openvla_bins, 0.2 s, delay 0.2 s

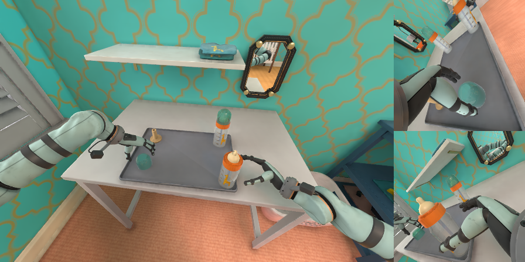R 159 128 460, -98 4 18, 11 -64 76, 81, tips 13 -11 103, 18 89 104, 4 90 105. L -214 96 532, -2 75 66, -91 25 -32, 72, tips 13 3 104, 18 -81 105, 3 -81 105. Camera 488, 2 -75 -66

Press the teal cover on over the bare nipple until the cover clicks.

128 128 128 128 128 128 255 128 128 128 128 128 128 128 128 128 127 134 134 128 128 128 181 128 126 128 128 131 128 128 130 128
